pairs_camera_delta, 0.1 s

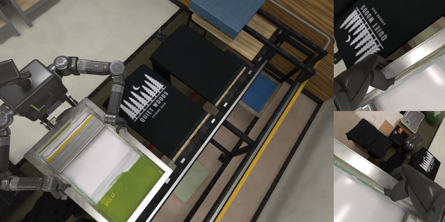R -606 471 1343, 27 -2 96, -55 81 17, 21, tips 16 34 123, 20 74 125, 4 66 124, -12 68 120, -28 88 110. L -321 138 1486, -33 67 66, -53 45 -72, 21, tips 16 -33 123, 20 -74 125, 4 -65 124, -12 -67 121, -28 -88 110. Base. Camera 1568, 9 -32 -94

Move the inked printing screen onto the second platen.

R: position x=-3 y=-1 z=-15 rotation rx=-2.5 ry=+1.5 rz=-0.2 grip=-15 thumb thumb_x=+2 thumb_y=+27 thumb_z=-12 index index_x=+0 index_y=-19 index_z=-4 middle middle_x=+0 middle_y=-3 middle_z=-1 ring ring_x=+0 ring_y=-1 ring_z=+0 little little_x=+0 little_y=+1 little_z=+0 | L: position x=+3 y=-8 z=-12 rotation rx=-1.3 ry=+2.5 rz=-1.0 grip=-15 thumb thumb_x=+2 thumb_y=-26 thumb_z=-12 index index_x=+0 index_y=+16 index_z=-4 middle middle_x=+0 middle_y=+3 middle_z=-1 ring ring_x=+0 ring_y=+2 ring_z=+0 little little_x=+0 little_y=+0 little_z=+0 | base forward=+0 left=+0 turn_left=+0.0
